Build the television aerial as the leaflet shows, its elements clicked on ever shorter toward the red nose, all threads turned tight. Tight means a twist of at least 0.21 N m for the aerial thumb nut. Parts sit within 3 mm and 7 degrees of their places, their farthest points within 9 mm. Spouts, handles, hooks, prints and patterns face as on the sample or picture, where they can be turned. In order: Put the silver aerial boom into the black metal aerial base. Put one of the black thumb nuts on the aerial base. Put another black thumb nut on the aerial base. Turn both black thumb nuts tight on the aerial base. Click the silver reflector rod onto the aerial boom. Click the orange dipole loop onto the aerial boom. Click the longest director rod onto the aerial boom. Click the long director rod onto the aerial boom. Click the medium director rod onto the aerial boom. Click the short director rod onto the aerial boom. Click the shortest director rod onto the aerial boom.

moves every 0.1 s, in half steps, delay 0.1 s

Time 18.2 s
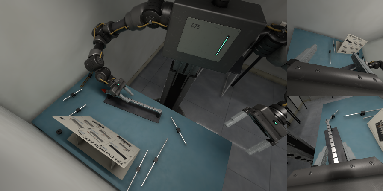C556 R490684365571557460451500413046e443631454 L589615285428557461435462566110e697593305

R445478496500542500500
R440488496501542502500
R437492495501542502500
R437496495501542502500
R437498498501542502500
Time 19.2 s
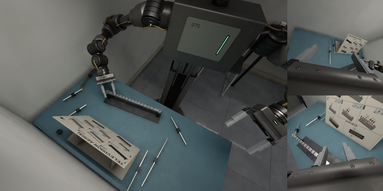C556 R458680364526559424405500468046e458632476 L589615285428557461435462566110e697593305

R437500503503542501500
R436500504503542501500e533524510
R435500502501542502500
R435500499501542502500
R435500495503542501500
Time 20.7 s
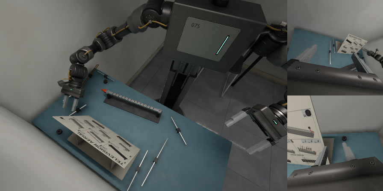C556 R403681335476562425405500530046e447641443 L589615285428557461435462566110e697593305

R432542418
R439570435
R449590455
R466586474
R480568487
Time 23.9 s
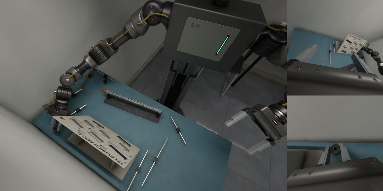C556 R388697318479562424404499527030e443640416 L589615285428557461435462566110e697593305

R526394521499484498500
R541406538499482498500e479468574
R559430557500482500500e490476588
R571454573500482500500e501482600
R580478582499482498500
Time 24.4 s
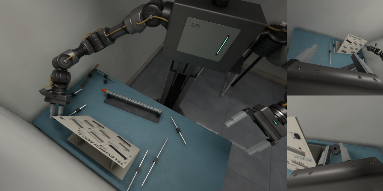C556 R397677326488562422401499515030e438633430 L589615285428557461435462566110e697593305

R582494582499482498500
R581500581499482498500
R583502584499482498500e534496592
R582502585499484498500
R582502585500484500500
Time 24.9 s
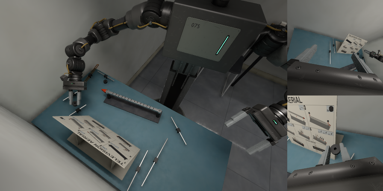C556 R420675349501562421400500499030e445630460 L589615285428557461435462566110e697593305

R582500585500484500500
R582500585499482498500
R582506585499482498500
R582512585500482500500
R576524580500486500500e564502566
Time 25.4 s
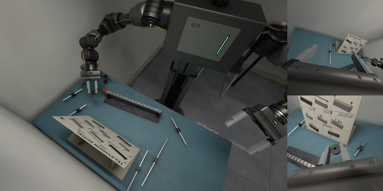C556 R441676370512562422401500484030e458628480 L589615285428557461435462566110e697593305

R569536572499488498500e565508553
R553544556499492498500
R535540535
R516528518
R507514507
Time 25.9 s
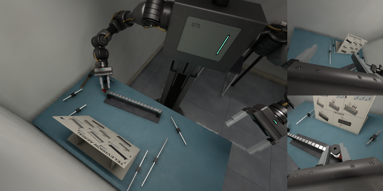C556 R452685382517561423402500479030e471630488 L589615285428557461435462566110e697593305

hold
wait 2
R500502500
R499506498
R499508498
R500510500
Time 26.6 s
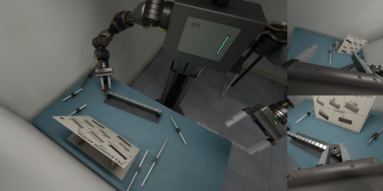C556 R453686382517561423402500479030e471630488 L589615285428557461435462566110e697593305

R500512500
R500514500
R500512500
R500512500
R500512500
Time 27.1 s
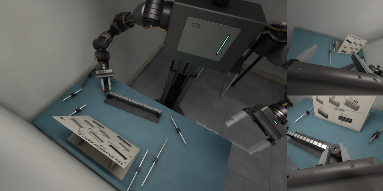C556 R453689382517561423402500479030e471632488 L589615285428557461435462566110e697593305

R500500500
hold
hold
hold
hold
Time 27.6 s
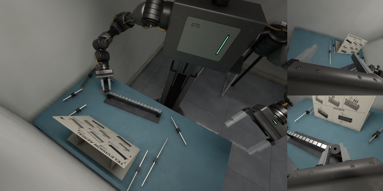C556 R453689382517561423402500479030e471632488 L589615285428557461435462566110e697593305

hold
R499490498
R500482500
R502484499501498502500
hold
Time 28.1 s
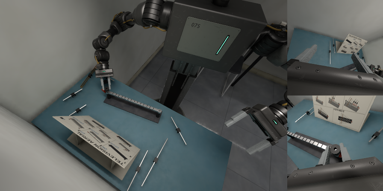C556 R453687382517561423402500479030e471630488 L589615285428557461435462566110e697593305

hold
hold
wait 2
R499500503
hold
hold
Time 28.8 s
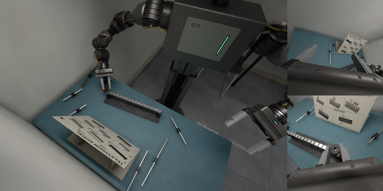C556 R453687382517562423402500478030e470630488 L589615285428557461435462566110e697593305

hold
R500502500
R500506500
R500510500
R500512500499502498500
R500512500
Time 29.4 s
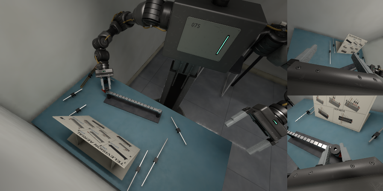C556 R453688382517562423402500478030e471631488 L589615285428557461435462566110e697593305

R500510500500500500500
R500510500
R498512501
R500510500
R500506500
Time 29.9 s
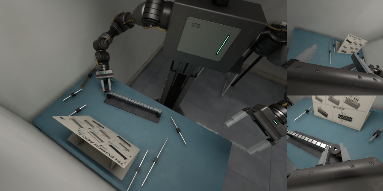C556 R453691382517562423402500478030e471632487 L589615285428557461435462566110e697593305

R500500500
hold
hold
hold
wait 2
R500500500500500500517
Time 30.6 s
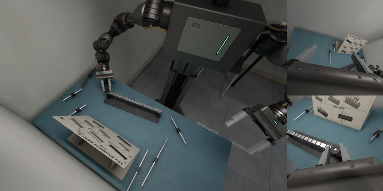C556 R453691382517562423402500478030e471632487 L589615285428557461435462566110e697593305

hold
hold
hold
R500498500
R500478500
R500452500
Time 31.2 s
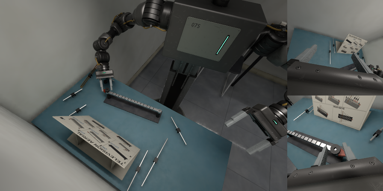C556 R453691382517562423402500478047e471632487 L589615285428557461435462566110e697593305

R500432500
R500424500
R500446500
R502476499
hold
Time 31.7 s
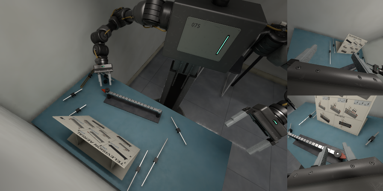C556 R453677382517562423402500478047e468625490 L589615285428557461435462566110e697593305

R500500500
hold
B500500498
B498500489
B496500476
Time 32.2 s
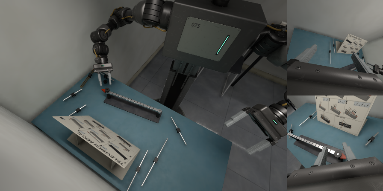C556 R453676383517562423402500479047e468625491 L588615285428557461435462566110e697593305

R499500503 B493500461
L495498503 B491500449
R499500506 B490501439
B489501432
B488501428
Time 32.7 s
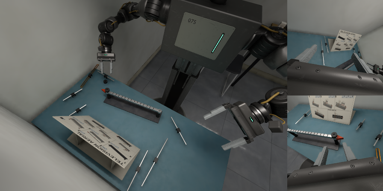C556 R450676416501562421400500499047e488624518 L562615292421557477450462578110e673593289

R500498500 B487501426
B487501427
B488501433
B490501439
B491501449
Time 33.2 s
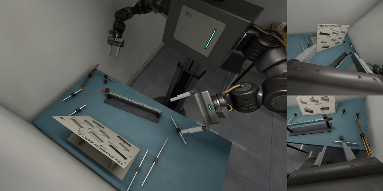C556 R457676457480562424403500525047e520624546 L533615308418557498472462588110e639593276

B493500460
R499500496 B496500474
L503500498 B498500488
R499500496
hold
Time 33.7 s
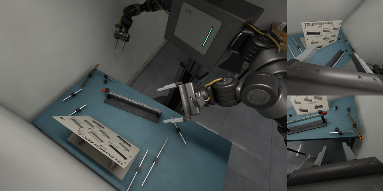C556 R461676469474562426406500533047e532625553 L525615314418557505480462590110e628593274

L502500499
R500500500
hold
hold
hold
R490510478
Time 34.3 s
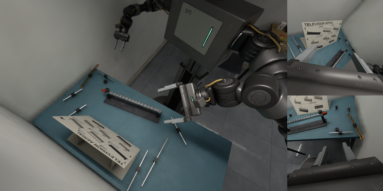C556 R461676469474562426406500533047e532625552 L525615314418557505480462590110e628593274

R481522455
R469534430500498500500
R462542413
R458546403500498500500
R458548403500498500500
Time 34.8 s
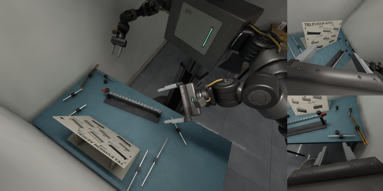C556 R455684454475562425405500532047e518636543 L525615314418557505479462590110e628593274

R458548403
R458548403500498500500e444564417
R459552405500498500500e451564410
R464554411
R471546430
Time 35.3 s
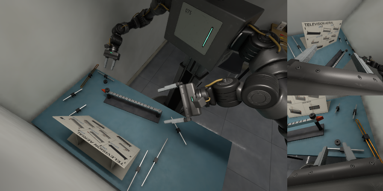C556 R445695432476561425405500531047e506648527 L525615314418557505479462590110e628593274

R479534454
R491518479
R498506494
hold
hold
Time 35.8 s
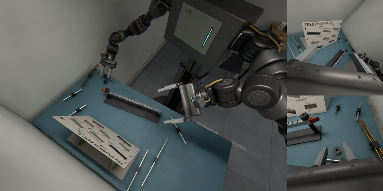C556 R440702422476561425405500530047e501654517 L525615314418557505480462590110e628593274

hold
R496518491
R495536484
R496548483
R498548489501498502500
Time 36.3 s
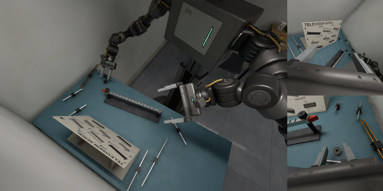C556 R440706420476561425405500530047e501656514 L525615314418557505480462590110e628593274

R499540496
R500528500
R498512501
R500504500
hold
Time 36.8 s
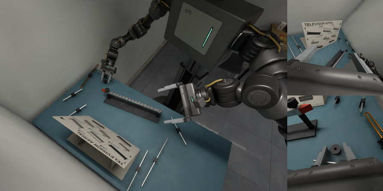C556 R439714419476562425404499530047e501658511 L525615314418557505480462590110e628593274

hold
R500500500500500500460
R500500500500500500460
R500500500500500500460
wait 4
R500500500500500500460
hold
hold
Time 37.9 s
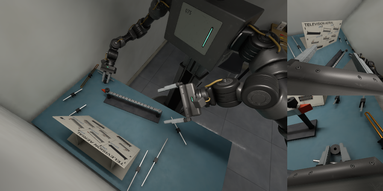C556 R439714419476562425404499530028e502658511 L525615314418557505480462590110e628593274

R505486497
R512462492e507498507
R529440479500496500500e504496509
R556432461500488500500e497496507
R579438446500478500500e490498499
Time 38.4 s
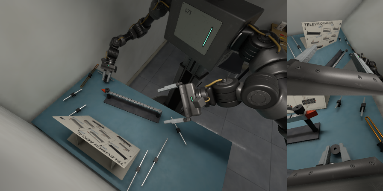C556 R442708417477562425404499529028e502658512 L525615314418557505480462590110e628593274

R591452438499472498500e487502487
R595464433499468498500e486506475
R599472433499466498500
R601474432500466500500
R602474433500468500500
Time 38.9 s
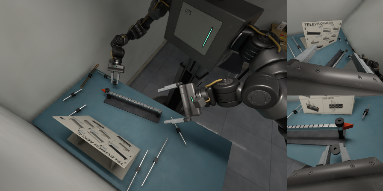C556 R464696401495562421400500506028e500659508 L525615314418557505480462590110e628593274

R602474433500468500500
R602474433499468498500e484518434
R599474433499466498500e484518424
R599474436500468500500
R599474436500468500500
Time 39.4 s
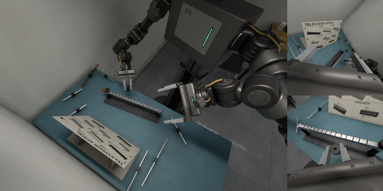C556 R492689382519561424403500475028e495663490 L525615314418557505479462590110e628593274

R602474433502468499500
R601472435502466499500e469496405
R600472437500466500500e468490404
R600476437500468500500e467482405
R600480437499468498500e478482397
